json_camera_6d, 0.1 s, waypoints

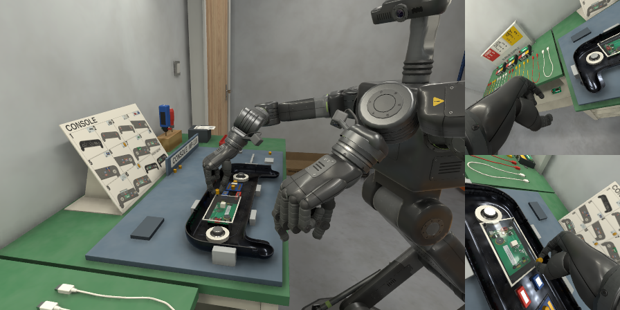R -46 103 824, 0 95 32, -94 10 -32, 1, tips 16 36 124, 16 58 125, 7 45 63, -11 43 56, -22 42 51. L 112 126 445, -1 95 32, 99 -3 12, 24, tips 15 -19 124, 15 -74 125, 6 -43 74, -10 -40 66, -21 -39 59. Base. Camera 428, 1 -95 -32
{"right": {"position": [-0.046, 0.103, 0.824], "rotation": [0.340, 0.298, -0.892, -0.940, 0.103, -0.324], "gripper": 0.001, "thumb": [0.016, 0.036, 0.124], "index": [0.016, 0.058, 0.125], "middle": [0.007, 0.045, 0.063], "ring": [-0.011, 0.043, 0.056], "little": [-0.022, 0.042, 0.051]}, "left": {"position": [0.112, 0.126, 0.445], "rotation": [-0.121, -0.316, 0.941, 0.993, -0.031, 0.117], "gripper": 0.024, "thumb": [0.015, -0.019, 0.124], "index": [0.015, -0.074, 0.125], "middle": [0.006, -0.043, 0.074], "ring": [-0.010, -0.040, 0.066], "little": [-0.021, -0.039, 0.059]}, "base": [0.000, 0.000, 0.000]}

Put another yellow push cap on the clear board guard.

{"right": {"position": [-0.045, 0.103, 0.825], "rotation": [0.328, 0.308, -0.893, -0.945, 0.099, -0.313], "gripper": 0.000, "thumb": [0.018, 0.047, 0.120], "index": [0.017, 0.049, 0.122], "middle": [0.007, 0.045, 0.062], "ring": [-0.010, 0.042, 0.056], "little": [-0.021, 0.041, 0.051]}, "left": {"position": [0.111, 0.126, 0.445], "rotation": [-0.128, -0.315, 0.940, 0.992, -0.032, 0.125], "gripper": 0.025, "thumb": [0.015, -0.019, 0.124], "index": [0.015, -0.074, 0.125], "middle": [0.006, -0.043, 0.074], "ring": [-0.010, -0.040, 0.065], "little": [-0.021, -0.040, 0.059]}, "base": [0.000, 0.001, 0.001]}
